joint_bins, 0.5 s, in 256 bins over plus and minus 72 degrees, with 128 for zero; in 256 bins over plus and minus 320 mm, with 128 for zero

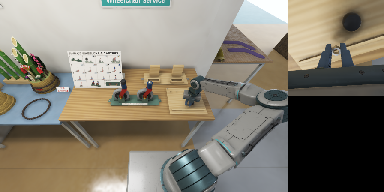R joints 64 75 64 104 -80 61 -132, 534 -175 43, 0 0 -100, -25 -97 0, 18. Torso joints 601. Base. Head 0 51. Camera 0 150 798, 63 0 -78, 0 -100 0

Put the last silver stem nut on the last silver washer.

121 115 146 129 144 143 115 0 128 128 128 128 128 128
